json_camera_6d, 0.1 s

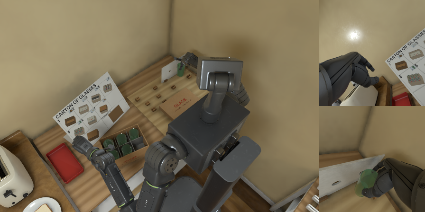R 156 -285 1683, -25 51 82, 29 -77 57, 34, tips 12 8 104, 13 72 105, 6 37 55, -8 33 50, -18 33 45. L -384 172 1130, -57 8 81, 57 76 33, 9, tips 13 -24 104, 13 -55 105, 6 -37 62, -9 -34 56, -18 -33 50. Base. Camera 2173, 0 -59 -81
{"right": {"position": [0.156, -0.285, 1.683], "rotation": [-0.924, -0.379, -0.046, 0.289, -0.772, 0.566], "gripper": 0.034, "thumb": [0.012, 0.008, 0.104], "index": [0.013, 0.072, 0.105], "middle": [0.006, 0.037, 0.055], "ring": [-0.008, 0.033, 0.050], "little": [-0.018, 0.033, 0.045]}, "left": {"position": [-0.384, 0.172, 1.130], "rotation": [0.591, -0.650, 0.478, 0.566, 0.756, 0.329], "gripper": 0.009, "thumb": [0.013, -0.024, 0.104], "index": [0.013, -0.055, 0.105], "middle": [0.006, -0.037, 0.062], "ring": [-0.009, -0.034, 0.056], "little": [-0.018, -0.033, 0.050]}, "base": [0.000, 0.000, 0.000]}

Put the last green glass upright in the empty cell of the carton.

{"right": {"position": [0.151, -0.299, 1.640], "rotation": [-0.943, -0.320, -0.089, 0.213, -0.788, 0.578], "gripper": 0.019, "thumb": [0.014, 0.023, 0.103], "index": [0.014, 0.057, 0.104], "middle": [0.006, 0.037, 0.055], "ring": [-0.008, 0.034, 0.049], "little": [-0.018, 0.033, 0.044]}, "left": {"position": [-0.383, 0.172, 1.130], "rotation": [0.590, -0.651, 0.477, 0.567, 0.755, 0.329], "gripper": 0.009, "thumb": [0.013, -0.024, 0.104], "index": [0.013, -0.055, 0.105], "middle": [0.005, -0.037, 0.063], "ring": [-0.009, -0.033, 0.056], "little": [-0.018, -0.033, 0.049]}, "base": [0.000, 0.000, 0.000]}
